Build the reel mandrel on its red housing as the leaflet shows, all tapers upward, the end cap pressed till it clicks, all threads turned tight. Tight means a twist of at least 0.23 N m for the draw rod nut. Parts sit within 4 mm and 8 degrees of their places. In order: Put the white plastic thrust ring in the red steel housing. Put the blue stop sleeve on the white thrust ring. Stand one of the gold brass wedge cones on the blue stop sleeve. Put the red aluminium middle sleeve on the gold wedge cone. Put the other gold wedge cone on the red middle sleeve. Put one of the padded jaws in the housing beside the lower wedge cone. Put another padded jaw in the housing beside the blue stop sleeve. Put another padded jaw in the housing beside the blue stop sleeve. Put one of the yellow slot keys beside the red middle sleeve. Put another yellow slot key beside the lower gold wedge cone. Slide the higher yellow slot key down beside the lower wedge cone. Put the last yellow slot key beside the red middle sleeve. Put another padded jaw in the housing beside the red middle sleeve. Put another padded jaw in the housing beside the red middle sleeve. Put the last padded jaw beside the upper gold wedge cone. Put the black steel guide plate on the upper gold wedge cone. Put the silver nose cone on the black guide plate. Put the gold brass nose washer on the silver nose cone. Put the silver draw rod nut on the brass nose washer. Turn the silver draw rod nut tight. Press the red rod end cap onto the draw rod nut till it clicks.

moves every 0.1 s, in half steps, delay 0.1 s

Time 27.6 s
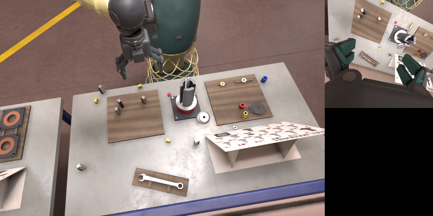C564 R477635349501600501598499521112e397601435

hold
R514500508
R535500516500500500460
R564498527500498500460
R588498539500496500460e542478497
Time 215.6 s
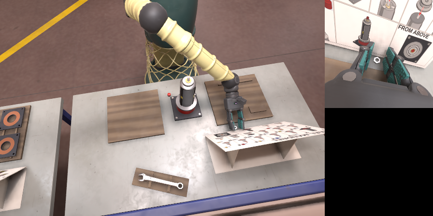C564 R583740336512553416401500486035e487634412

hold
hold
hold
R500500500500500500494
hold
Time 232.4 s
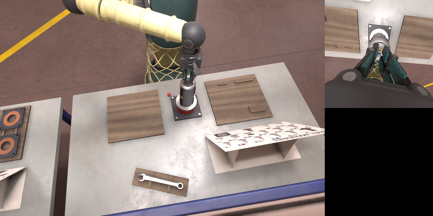C564 R521676369501600501401501516013e415615425

R500498500500608502500e524454532
R500498500500608502500
R500498500500608502500
R500498500498608502500e536452542
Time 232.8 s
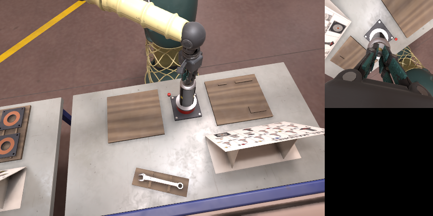C564 R521676369501600501446499584013e420605432

R500498500498608502500
R500498500500610502500
R500498500500608502500e548454544
R500498500498608502500
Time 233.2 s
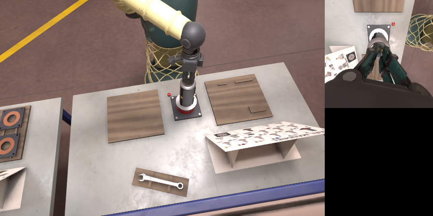C564 R521676369501600501526498597013e429595442

R500498500498610502500
R500498500500610502500e564462550
R498498500500608502500
R498498500500606502500
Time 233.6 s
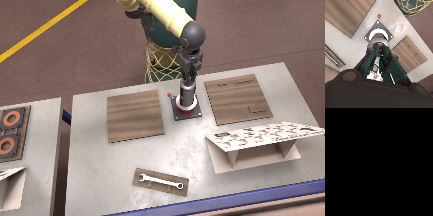C564 R521677369501600501589498545013e441586452

R498496500498608502500e578470549
R498496500499608504500
R498496500500608502500
R498496500500608502500
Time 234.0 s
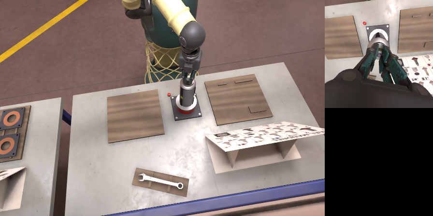C564 R521677369501600501594499466013e457580463

R498496500499608504500e591494547
R498496500499610504500
R498496500498608502500
R498496500498602502500
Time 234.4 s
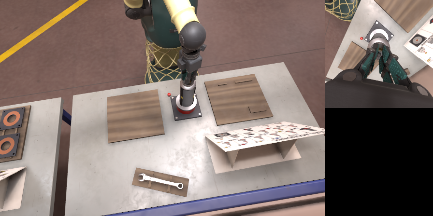C564 R521677369501600501538501407013e476578473

R498496500500562502500
R498496500500520502500
hold
hold
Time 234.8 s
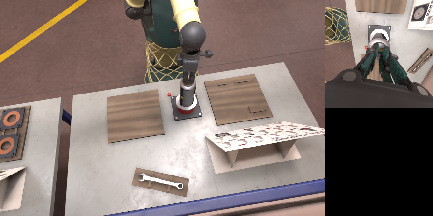C564 R521677369501600501489501401013e489579478

R500500502500500500500
hold
hold
hold
R498498500500500500514e491498497
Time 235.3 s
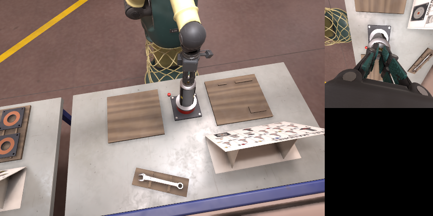C564 R521677369501600501489501401013e489579478

R498496500500496502500e474496490
R498496500500470502500e446492479
R498496500500444500500
R498496500500430498500
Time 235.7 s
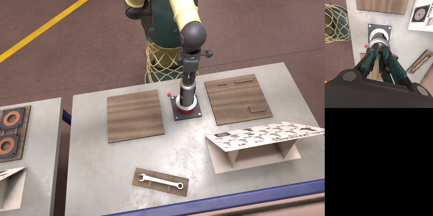C564 R521677369500600501499501400013e483579476

R498496500500414500500
R500500500502400500500e413504456
R502502500502396500500
R500502500500396500500e414514452
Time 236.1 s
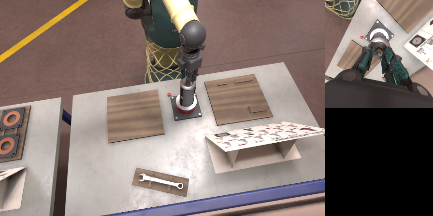C564 R521676369500600501559501419027e467578469

R502500502500396500500
R502498500500396500500
R500500500502396500500
R500500500502396500500e426534448
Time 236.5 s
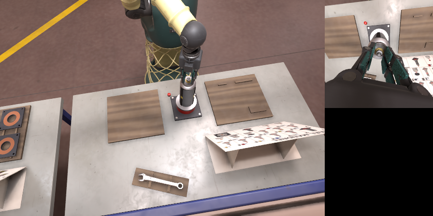C564 R521676369500600500599500486027e450582459

R502500500500394500500
R502502500500396498500
R502502502502396500500e442544449
R500500502502396500500
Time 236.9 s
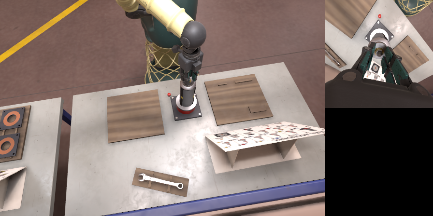C564 R521676369500600500579499562027e435589448

R500500500500402500500
R502500500500410500500e475528474
R502500502500406500500
R502500502500400500500
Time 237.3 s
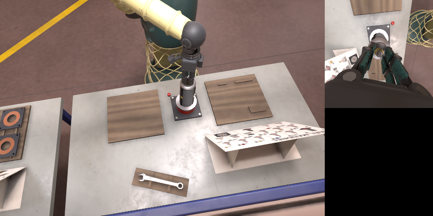C564 R521676369500600501515499599027e426598439

R500502500502398500500e466546459
R500502500502396500500
R502500500500394500500
R502500502500396500500e476546466
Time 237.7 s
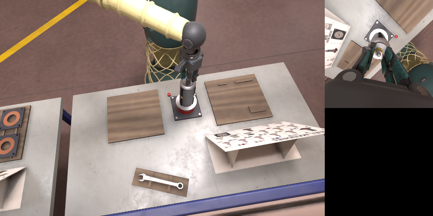C564 R521676369500600501441499581027e419607431

R500500502500394500500
R500502498500394500500e480546467
R502500500502396500500
R502500502502396500483e487544470
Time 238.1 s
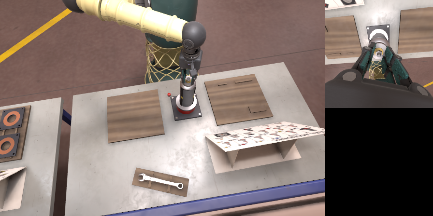C564 R521676369500600500401500514027e415617424

R500502502500422500500
R500502500500464500500
R502498502500520500500
R502498500500574500500e507474519
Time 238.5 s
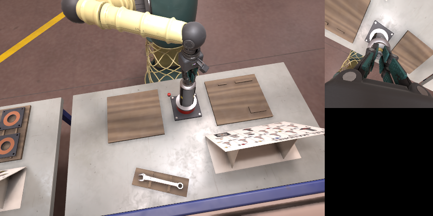C564 R521676369500600501409501459014e413623420

R502498500500602500500
R502498500500610500496e515456530
R502498500500610500504
R502498500498608502500e522454533
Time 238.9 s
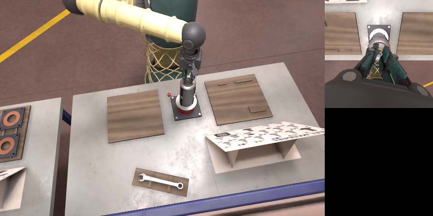C564 R521676369501600501403500526013e415616425

R502498500498608502500
R502498500500608500500
R502498500500610500500e531452539
R502498500500608502500
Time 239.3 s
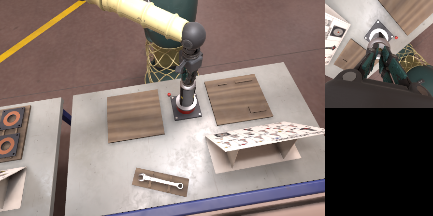C564 R521677369501600501454499589013e420605433

R502498500500610502500
R500498500498608502500e542454543
R500498500498608502500
R500498500500608502500
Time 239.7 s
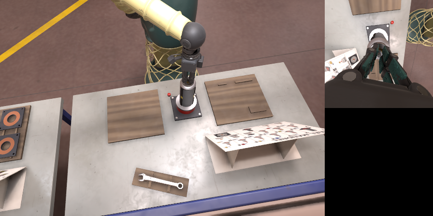C564 R521677369501600501535499594013e428595442

R500498500500608502500e559456549
R500498500498608502500
R500496500498608502500e568464551
R500496500500608502500
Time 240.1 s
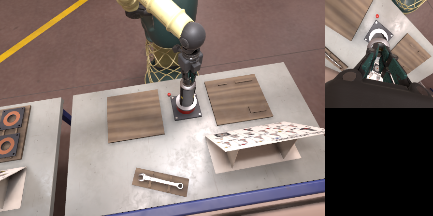C564 R521677369501600501593498538013e441586452

R500496500500608502500
R500496500498610502500
R500496500499610504500e586480550
R500496500500608502500
